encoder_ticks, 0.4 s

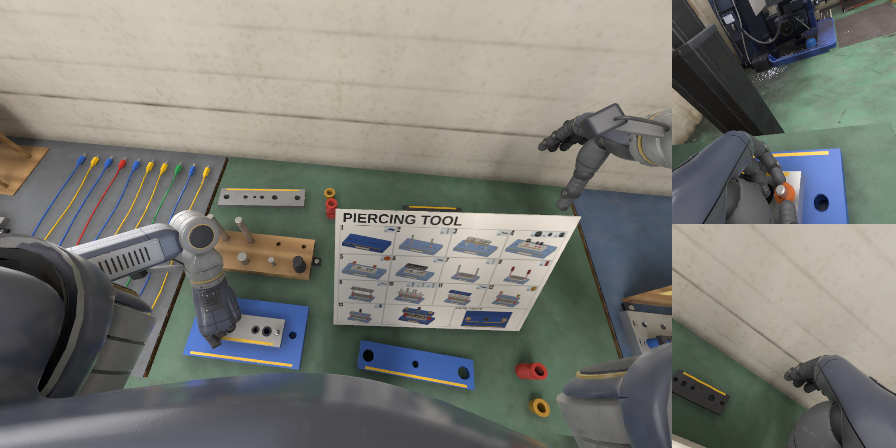R joints 70 64 -54 120 59 -101 27, 432 -300 326, 0 0 -100, 100 0 0, 96, tips 15 -12 123, 21 106 124, 4 106 125, -13 107 122, -28 104 102. L joints 85 65 -130 109 81 -89 -110, 157 280 43, -10 18 -98, 87 50 0, 8, tips 17 -29 106, 18 -60 108, 7 -43 67, -10 -42 59, -22 -40 54. Torso joints 711. Base. Head 8 62. Camera 96 9 693, 46 7 -88, 14 -99 0
2844,2772,1434,3411,2714,899,2355,96,15,-12,123,21,106,124,4,106,125,-13,107,122,-28,104,102,3017,2783,564,3290,2965,1034,792,8,17,-29,106,18,-60,108,7,-43,67,-10,-42,59,-22,-40,54,711,0,0,2048,2139,2752

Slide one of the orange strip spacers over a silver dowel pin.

2844,2772,1434,3411,2714,899,2355,96,15,-12,123,21,106,124,4,106,125,-13,107,122,-28,104,102,3016,2777,558,3282,2959,1039,789,6,17,-30,106,19,-57,107,7,-44,67,-10,-42,60,-22,-40,54,711,0,0,2048,2139,2752
